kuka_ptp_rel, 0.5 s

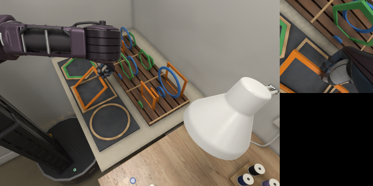R joints 94 56 -128 116 85 -61 74, 334 -203 963, -69 18 -70, 67 -21 -71, 2, tips 13 32 105, 20 46 106, 5 47 106, -8 36 47, -18 35 43. Torso joints 796. Base. Camera 78 -711 1567, 42 40 -82, 68 -73 -1

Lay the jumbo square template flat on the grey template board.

PTP_REL {A1 -10.34, A2 -2.62, A3 5.46, A4 -9.18, A5 -2.28, A6 2.04, A7 -3.92}
GRIP(0.0)
SET_thumb({thumb_x -2.5, thumb_y -11.1, thumb_z 3.3})
SET_index({index_x 1.1, index_y 7.0, index_z 2.3})
SET_middle({middle_x 0.3, middle_y 6.3, middle_z 3.5})
SET_torso({t1 0.9})
